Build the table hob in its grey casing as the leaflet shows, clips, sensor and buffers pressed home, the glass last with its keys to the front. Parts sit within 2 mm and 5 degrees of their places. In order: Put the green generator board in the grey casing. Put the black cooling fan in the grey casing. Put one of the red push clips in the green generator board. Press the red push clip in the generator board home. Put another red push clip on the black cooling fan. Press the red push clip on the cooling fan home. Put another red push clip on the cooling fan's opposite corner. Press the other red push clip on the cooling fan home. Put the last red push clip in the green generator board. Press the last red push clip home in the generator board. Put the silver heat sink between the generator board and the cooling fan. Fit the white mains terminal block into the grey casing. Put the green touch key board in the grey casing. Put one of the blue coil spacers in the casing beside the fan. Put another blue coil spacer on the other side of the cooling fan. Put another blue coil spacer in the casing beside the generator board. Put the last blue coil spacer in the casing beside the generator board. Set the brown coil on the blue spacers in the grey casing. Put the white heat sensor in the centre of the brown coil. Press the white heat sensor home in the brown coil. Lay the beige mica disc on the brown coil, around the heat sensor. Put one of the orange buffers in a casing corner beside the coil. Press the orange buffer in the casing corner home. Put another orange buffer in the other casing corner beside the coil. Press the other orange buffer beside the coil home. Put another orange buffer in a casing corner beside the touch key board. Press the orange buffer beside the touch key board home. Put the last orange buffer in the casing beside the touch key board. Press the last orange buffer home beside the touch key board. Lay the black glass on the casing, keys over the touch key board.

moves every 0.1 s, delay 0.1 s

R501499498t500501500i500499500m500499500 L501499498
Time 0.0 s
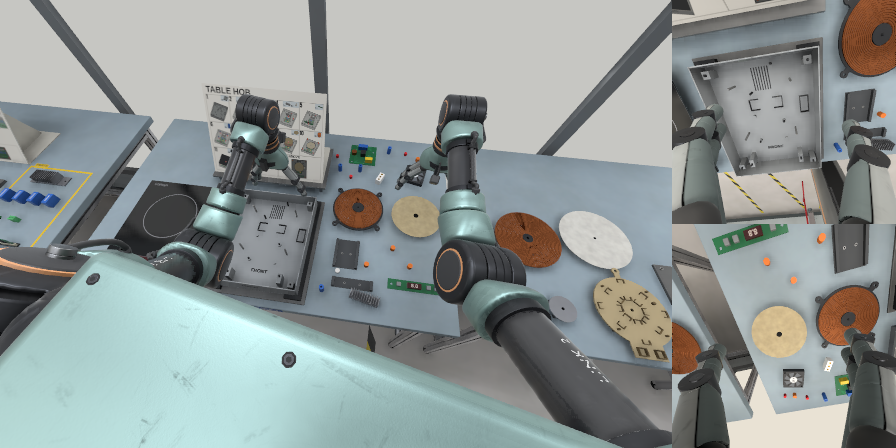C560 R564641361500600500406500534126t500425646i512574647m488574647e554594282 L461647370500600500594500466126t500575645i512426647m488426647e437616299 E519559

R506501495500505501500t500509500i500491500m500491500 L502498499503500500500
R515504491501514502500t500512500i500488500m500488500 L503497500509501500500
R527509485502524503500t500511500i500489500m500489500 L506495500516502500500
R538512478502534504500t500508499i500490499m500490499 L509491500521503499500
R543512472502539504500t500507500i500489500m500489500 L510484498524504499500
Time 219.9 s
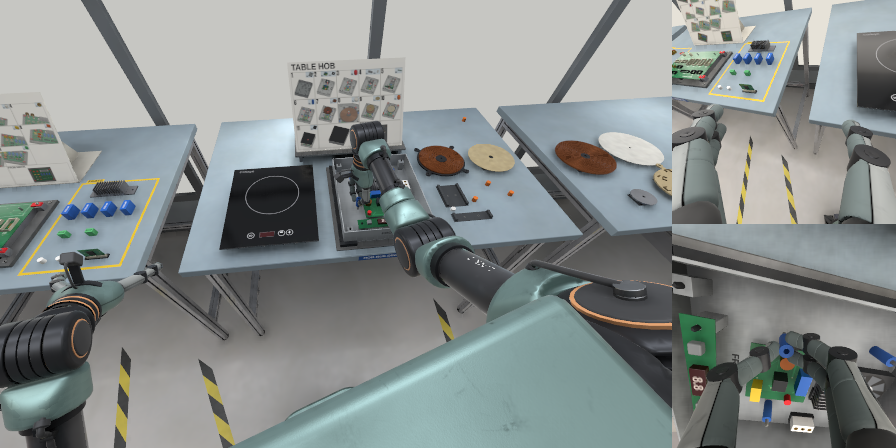C553 R521655394499600504464496593005t500488645i512510646m488510646e544604315 L391617308458559569591524534126t500575645i512426647m488426647e427629204 E478552

R500507499
R500503499
hold
hold
Rt500505499i500496499m500496499
Rt500502500i500499500m500499500
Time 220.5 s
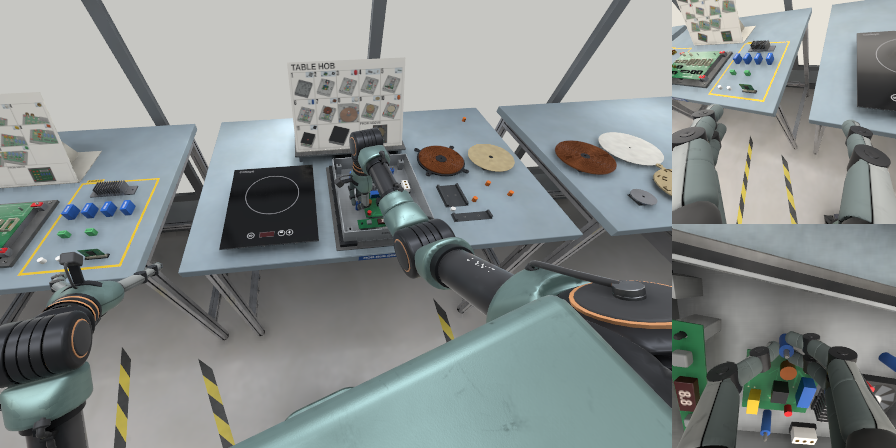C553 R521658394499600504464496593007t500487646i512511647m488511647e544605315 L391617308458559569591524534126t500575645i512426647m488426647e427629204 E478552

Rt500499500i500501500m500501500
Rt500498500i500502500m500502500
Rt500497499i500503499m500503499
Rt500496500i500505500m500504500
Ri500504500m500504500
Ri500504500
Rm500502500
Rt500499500
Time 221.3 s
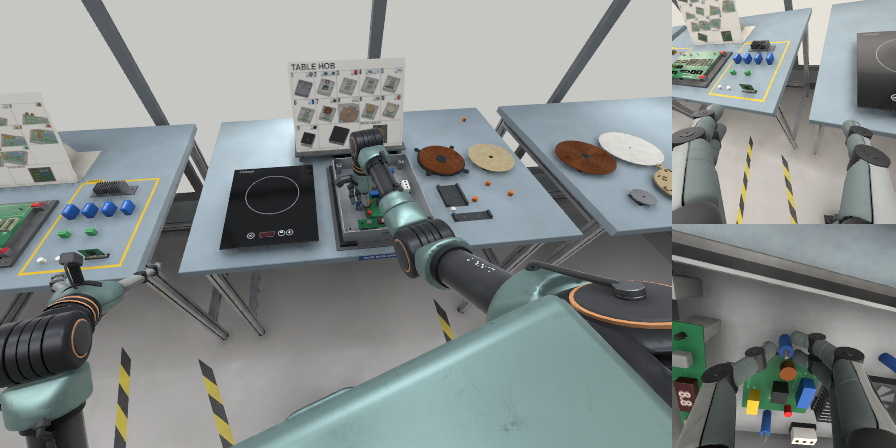C553 R521659394499600504464496593016t500483646i512516646m488516647e544605315 L391617308458559569591524534126t500575645i512426647m488426647e427629204 E478552

R501497499
R501490499
R501481499
R501474499
R500471499
R500477499498500500500
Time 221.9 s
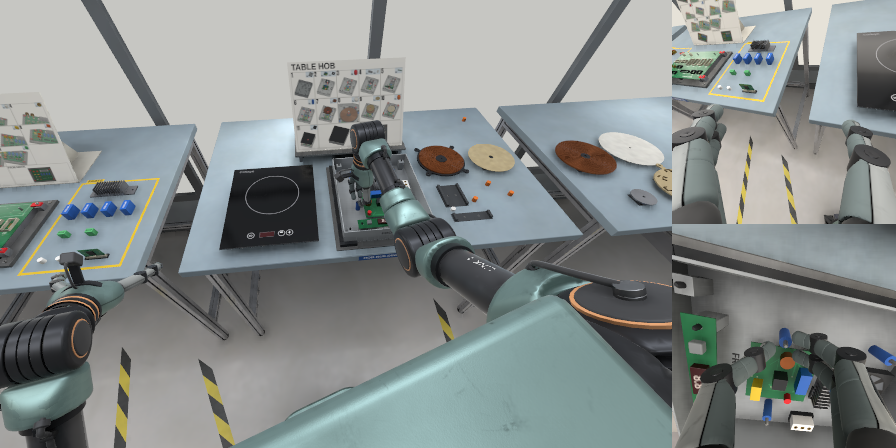C553 R521650394499600504464496593017t500482646i512517646m488517646e545604316 L391617308458559569591524534126t500575645i512426647m488426647e427629204 E478552

R500482500496500500500
R501491499
hold
hold
R500499499
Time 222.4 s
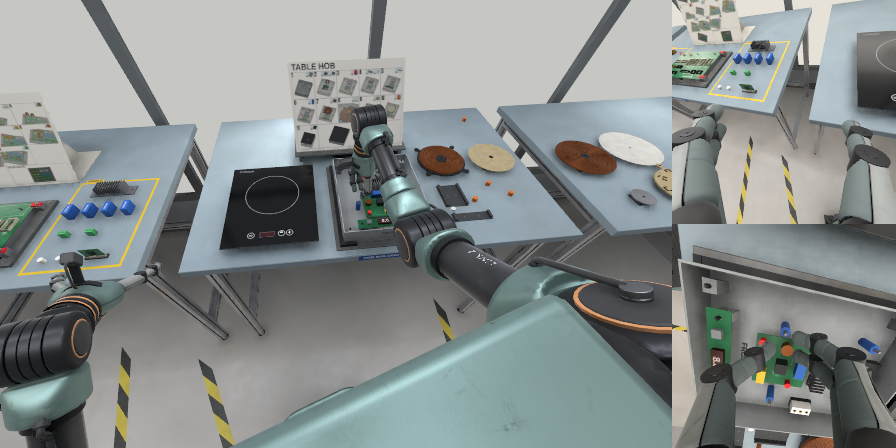C553 R521644394499600500464499593017t500482646i512517646m488517646e544601318 L391617308458559569591524534126t500575645i512426647m488426647e427629204 E478552

hold
B501496499
B504490497
B507483495
B509476493
B512468491
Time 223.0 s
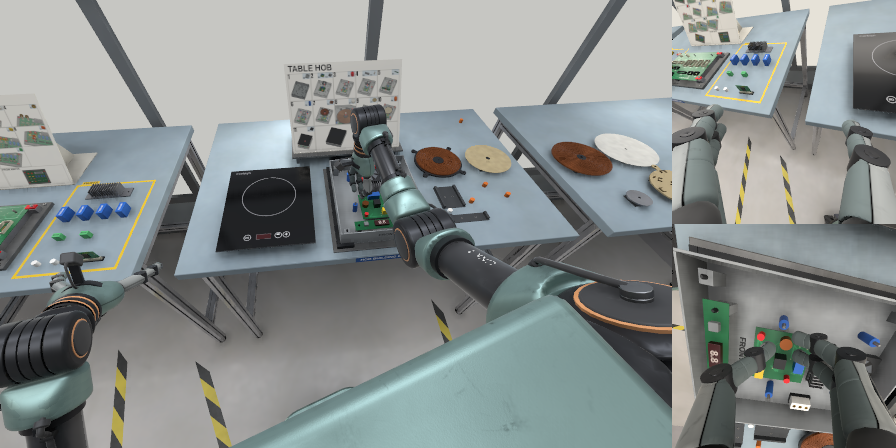C552 R521644394500600501464499593017t500482646i512517646m488517646e546601320 L392618309458559569591524534126t500575645i512426647m488426647e429629206 E478552

B514462489
B516456487
B518451485
B520445484
B521442483
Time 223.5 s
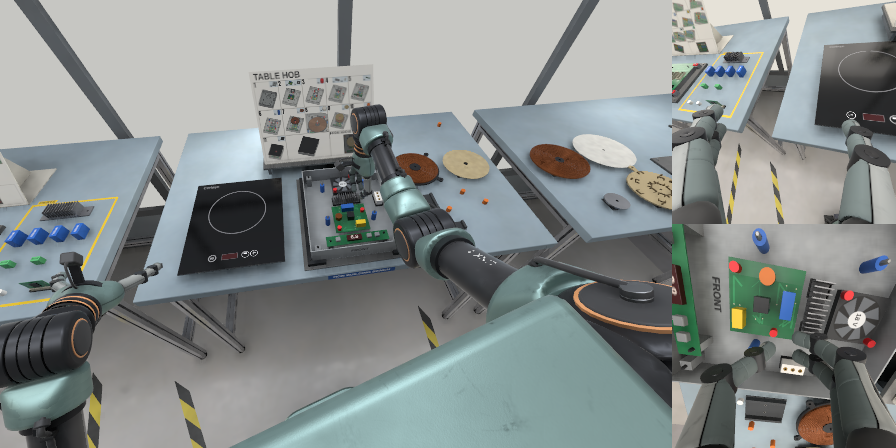C553 R521644394499600501464499593017t500482646i512517646m488517646e548601321 L391617308458559569591524534126t500575645i512426647m488426647e430629207 E478552

B522439482
B523436481
B524433480
B524433480
B524434481
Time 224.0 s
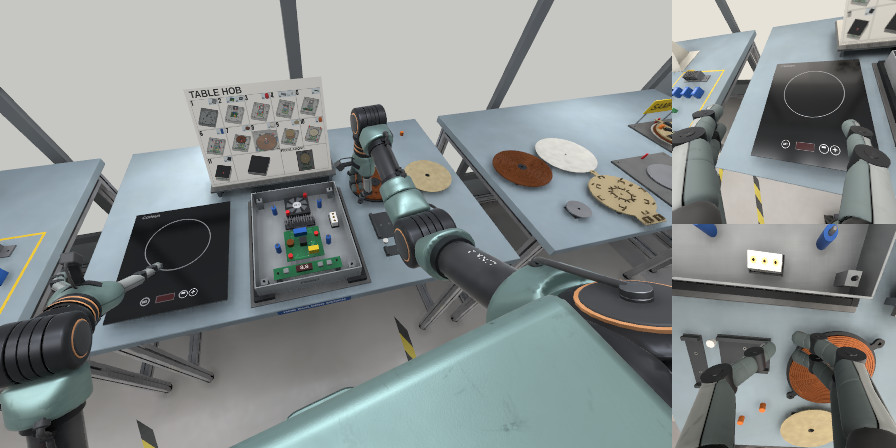C553 R521644394499600500464499593017t500482646i512517646m488517646e548601321 L391617308458559569591524534126t500575645i512426647m488426647e429629207 E478552

B524433481
B524433480
B523437481
B522438482
B521441483
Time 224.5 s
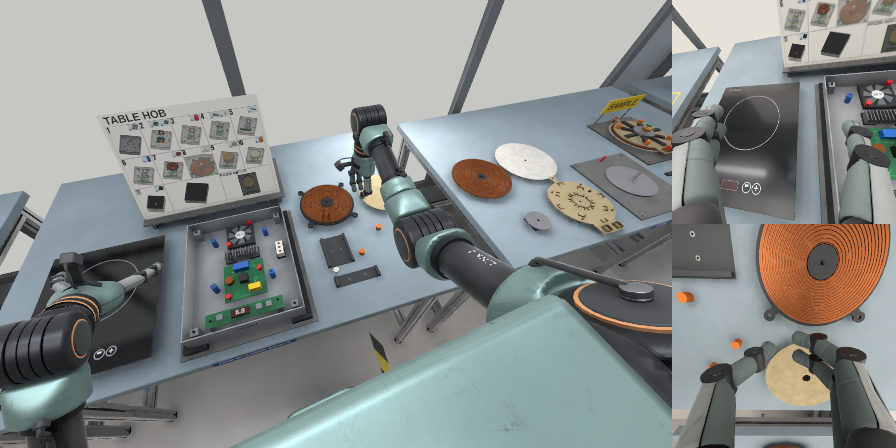C553 R521644394499600500464499593017t500482646i512517646m488517646e547601320 L391617308458559569591524534126t500575645i512426647m488426647e429629206 E478552

B519448484
B518453486
B516457487
B513463489
B511469491
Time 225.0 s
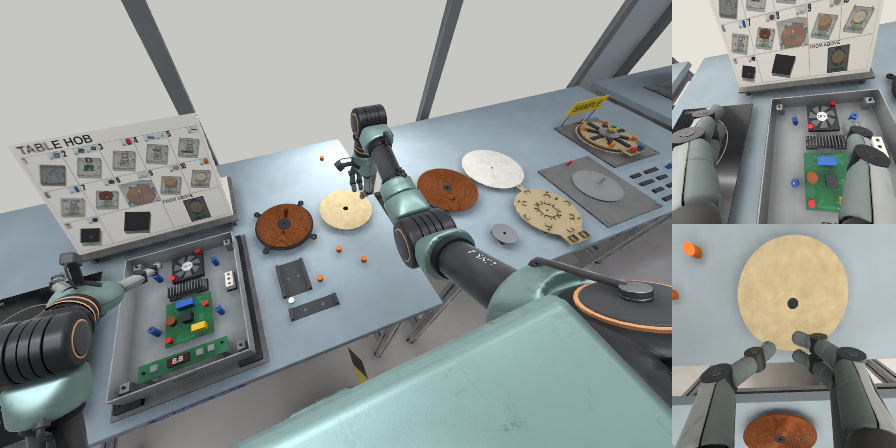C553 R521645393499600500464499593017t500482646i512517646m488517646e546601319 L391617308458559569591524534126t500575645i512426647m488426647e428629205 E478552

B509476493
B507483495
B504490497
hold
hold
